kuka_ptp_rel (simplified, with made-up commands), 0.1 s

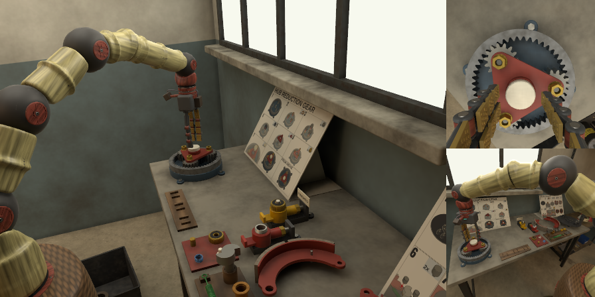R joints -20 38 16 57 0 68 74, 735 262 929, 0 0 -100, -81 -59 0, 57. Torso joints 121. Camera 21 -829 1432, 57 73 -39, 76 -64 -8

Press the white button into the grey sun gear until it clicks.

PTP_REL {A1 0.77, A2 -2.82, A3 0.70, A4 2.14, A5 2.15, A6 -2.11, A7 -1.64}
GRIP(96.9)
